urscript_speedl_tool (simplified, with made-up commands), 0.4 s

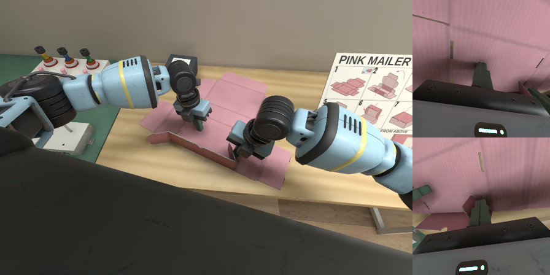R 95 486 248, -22 97 11, 86 24 -44, 0. L -24 511 364, 21 97 -9, 87 -22 -44, 0. Base. Head 16 58. Camera 526, 0 85 53, 100 0 0

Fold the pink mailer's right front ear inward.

right: speedl(in_tool([-0.065, -0.067, 0.026, -0.01, 0.00, 0.01]), a=5)
right: rq_move(243)
left: speedl(in_tool([0.000, 0.000, 0.000, 0.00, 0.00, 0.00]), a=5)
left: rq_move(254)
set_base([0.000, 0.000, 0.000])
set_head([0.00, 0.00])
